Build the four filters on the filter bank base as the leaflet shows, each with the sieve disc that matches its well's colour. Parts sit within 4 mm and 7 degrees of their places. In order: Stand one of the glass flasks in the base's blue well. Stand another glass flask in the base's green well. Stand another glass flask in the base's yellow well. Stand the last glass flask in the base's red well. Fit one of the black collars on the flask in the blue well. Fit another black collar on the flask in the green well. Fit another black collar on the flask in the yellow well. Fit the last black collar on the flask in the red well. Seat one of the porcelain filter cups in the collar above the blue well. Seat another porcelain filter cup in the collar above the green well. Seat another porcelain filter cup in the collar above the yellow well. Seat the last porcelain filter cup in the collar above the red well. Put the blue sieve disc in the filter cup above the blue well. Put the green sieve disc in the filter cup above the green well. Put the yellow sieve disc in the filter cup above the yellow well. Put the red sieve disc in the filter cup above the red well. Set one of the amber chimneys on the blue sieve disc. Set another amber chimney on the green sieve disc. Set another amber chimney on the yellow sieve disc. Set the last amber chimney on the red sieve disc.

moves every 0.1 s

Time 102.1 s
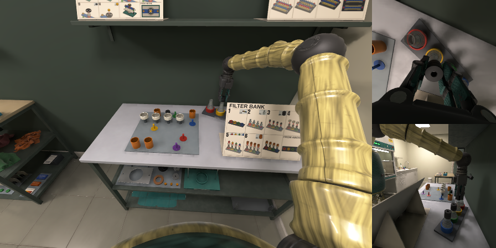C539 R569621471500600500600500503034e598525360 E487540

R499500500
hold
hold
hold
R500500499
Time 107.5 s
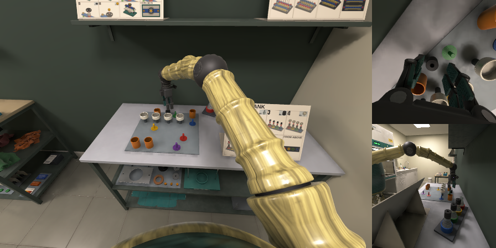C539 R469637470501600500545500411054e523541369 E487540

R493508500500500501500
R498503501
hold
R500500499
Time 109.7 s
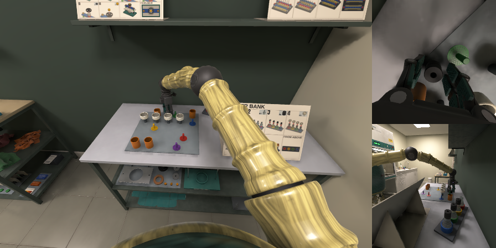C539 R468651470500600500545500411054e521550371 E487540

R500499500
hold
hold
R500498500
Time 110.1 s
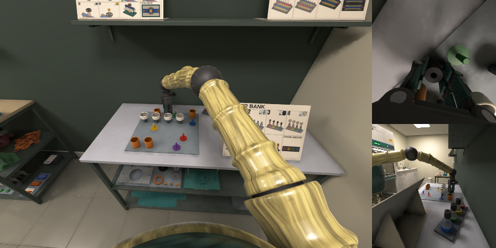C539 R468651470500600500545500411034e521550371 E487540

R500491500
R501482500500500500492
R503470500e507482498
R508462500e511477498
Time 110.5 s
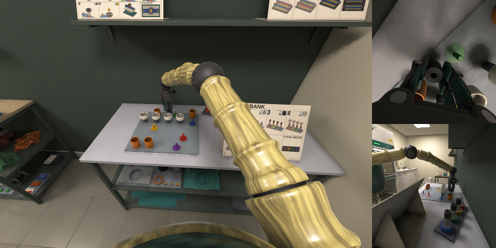C539 R468644470500600500545500411034e523545370 E487540

R524462503500499500500
R538471505499498500500
R548478507
R552484508500498500500
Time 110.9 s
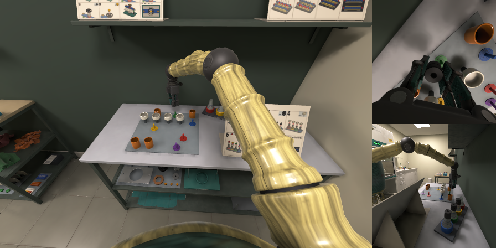C539 R483631472500600500546500411034e533535370 E487540

R553486507e536485500
R553485507500499499500e535489500
R553486507499498499500
R554486508
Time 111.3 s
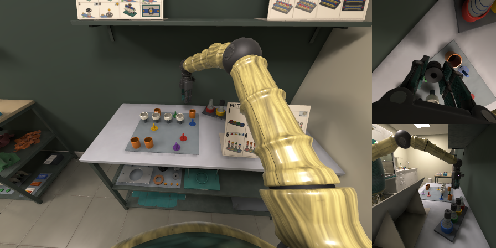C539 R506625475500600500549500413034e548529369 E487540

R553487507500499500500
R552486507500498500500
R552486507e531497498
R553487507500498499500e531499498
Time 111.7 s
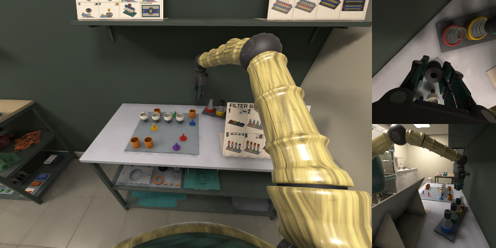C539 R529619478499600500551500414034e562526368 E487540

R551491507
R545495506500499500500
R533502505
R522507503
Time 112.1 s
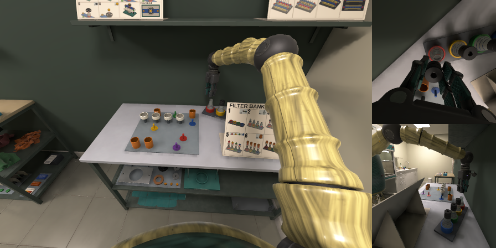C539 R548617481499600500552500415034e572527368 E487540

R510509501
R502507500
R499505499
R499503499
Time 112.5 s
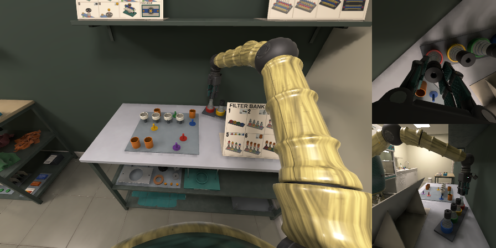C539 R551620482500600500553500415034e573529368 E487540

R500502499
R500501500
R499500500
hold
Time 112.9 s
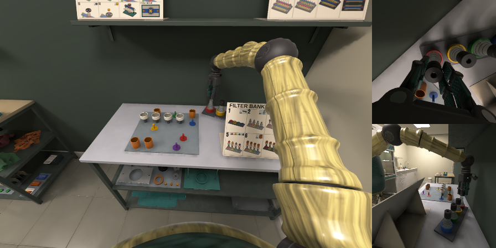C539 R551621482500600500552500415034e573529368 E487540

hold
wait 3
R499499499
hold
hold
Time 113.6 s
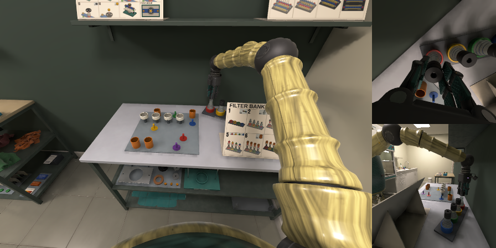C539 R551621481500600500552500415034e573529368 E487540

hold
R499501499
R499503499
R500504499
R500505499
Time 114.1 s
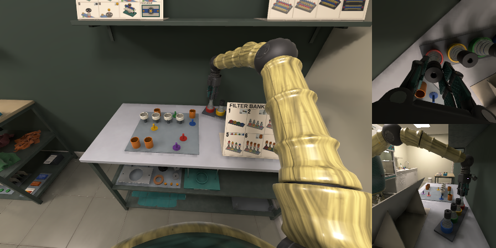C539 R551622481500600500553500415034e573529368 E487540

R500505500
R499505500
R499505500
R499505499
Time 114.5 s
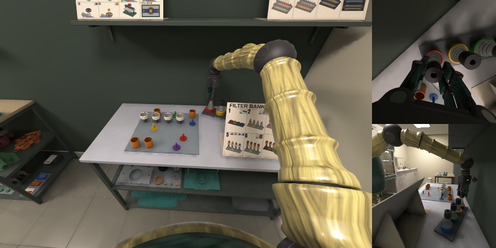C539 R551625481500600500553500415034e573531369 E487540

R500505499
R500505499
R500505500
R500505500
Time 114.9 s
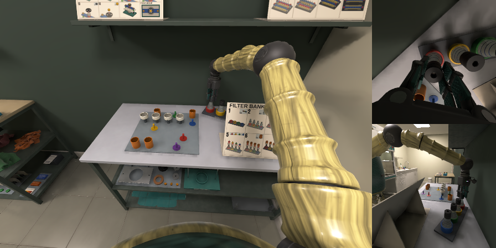C539 R551627481500600500552500415034e573532369 E487540

R499505499
R499505499
R500505500
R500503500
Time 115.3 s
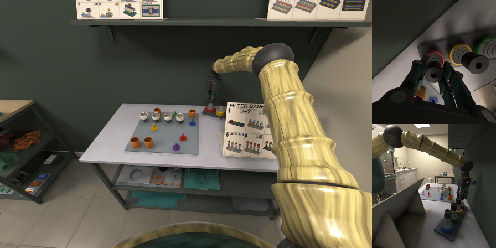C539 R551630481500600500553500415034e573533370 E487540

R500499499
hold
hold
R499499500
hold
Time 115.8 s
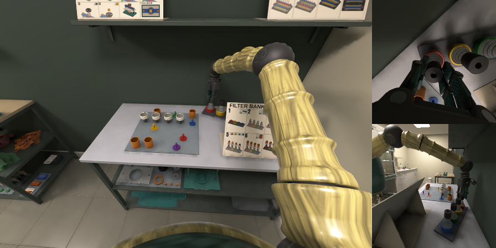C539 R551630481500600500552500415034e573532370 E487540

hold
R500499500500500500538
R500497500
R500491500
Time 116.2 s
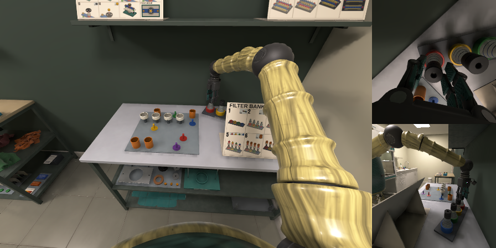C539 R551629481500600500553500415058e573533370 E487540

R499484499
R496475497
R491472493
R478478486
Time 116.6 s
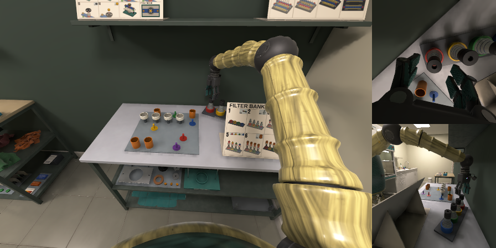C539 R549620480499600500552500415072e572527367 E487540

R465490477
R457499473e488476490
R455504471e487479491
R455507471e484482492
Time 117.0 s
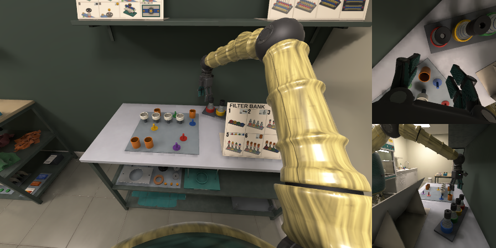C539 R533619469500600500553500415072e567516363 E487540

R455507471e482484493
R455508471e481486493
R455507471e479487493
R455508471e478488493
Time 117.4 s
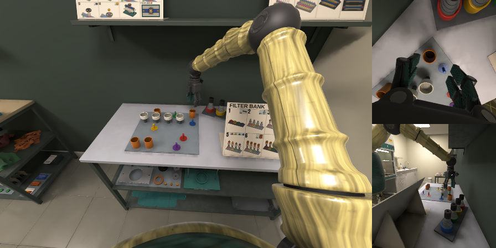C539 R513622457500600500553500415072e559509360 E487540

R456508471e477490494
R460511474e478493495
R465513478e480497497
R475514484e485501500
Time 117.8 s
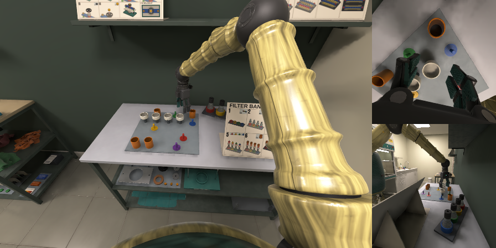C539 R496627446500600500553500415072e549506358 E487540

R486514490e491503501
R494511496e496504502
R498508499e499504503
R500505500e500503502
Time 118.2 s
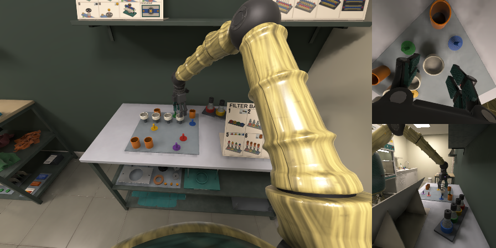C539 R492632443500600500553500415072e546508359 E487540

R500503500e501502501
R500501500
R500501500
hold
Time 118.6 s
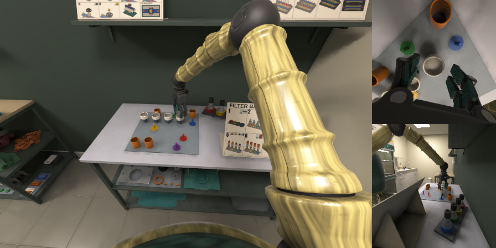C539 R492633443500600500553500415072e546509359 E487540

hold
hold
R499506500
R499513500
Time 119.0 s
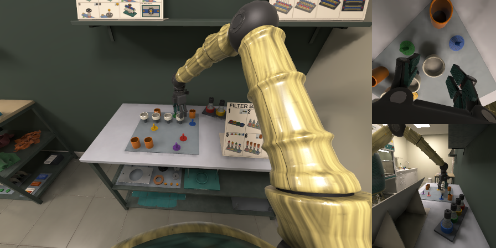C539 R492635443500600500553500415072e546509360 E487540

R499518499
R499518499
R499513499
R499507500
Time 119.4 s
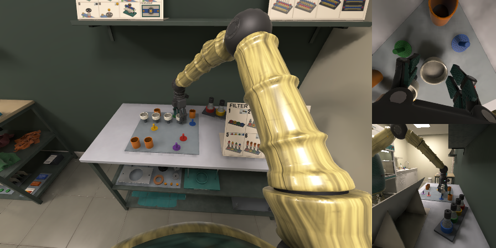C539 R492642443500600500553500415072e544513361 E487540

R500503500
hold
hold
hold
R499500500500500500476
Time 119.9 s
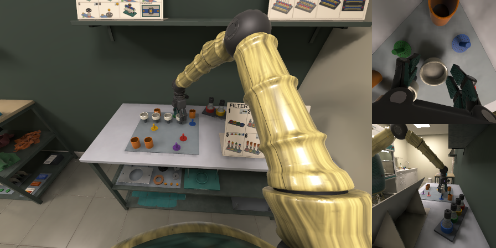C539 R492642443500600500553500415072e544513362 E487540

hold
hold
hold
R500495499
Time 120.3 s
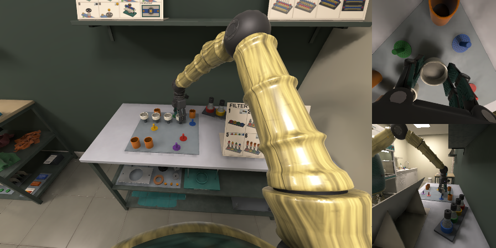C539 R492642443500600500553500415054e544513362 E487540

R500487499500500500493
R500475500500500500504e506488493
R501463500e508482490
R511461501e513480489
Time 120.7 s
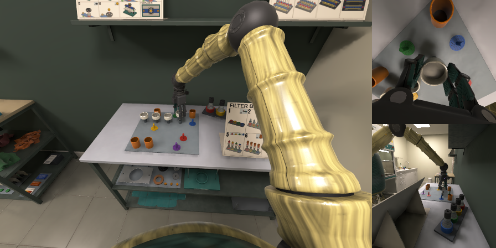C539 R492633443500600500553500415054e546508359 E487540

R527468501e522482490
R541477502e531486491
R549483504e535488492
R552487504e536491493
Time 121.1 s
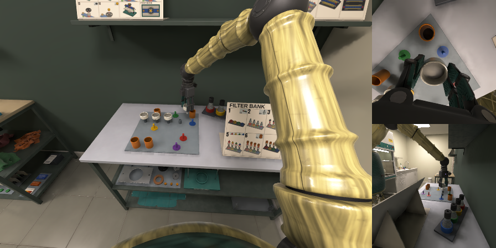C539 R507621444499600500553500415054e558501355 E487540

R553488504e536493493
R553489503e535494492
R554489503e534495491
R553489503e533496491
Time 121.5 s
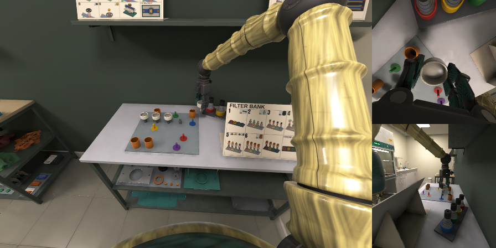C539 R531617446499600500553500415054e573499351 E487540

R553488503e533497491
R552489503e532498491
R552489503e531500490
R553489504e530501490
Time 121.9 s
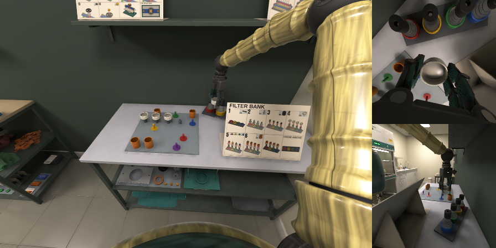C539 R554612447499600500553500415054e588498347 E487540

R553489504e529502491
R552488503e528502490
R552488503e528503490
R552488503e526504491
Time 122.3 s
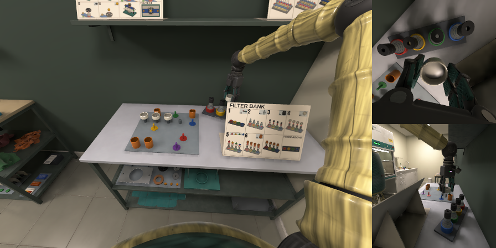C539 R577607449499600500553500415054e601499343 E487540

R552489503e525505491
R551491503e524507492
R547495503e521509495
R538500502e516509497
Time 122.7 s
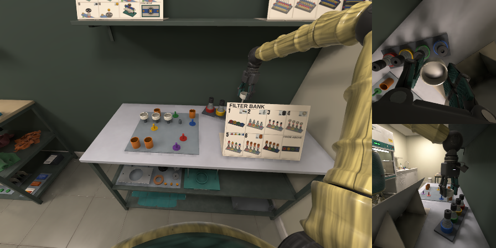C539 R599604451499600500553500415054e612502339 E487540

R526506502e511509500
R513508501
R504508500
R500505499
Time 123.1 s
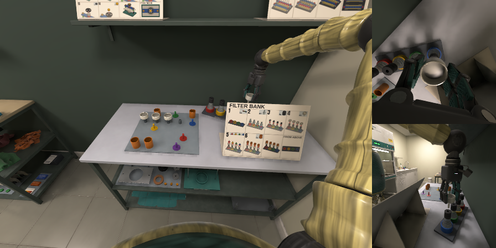C539 R607607451499600500553500415054e615505340 E487540

R499503499
R499501500
R499501500
hold
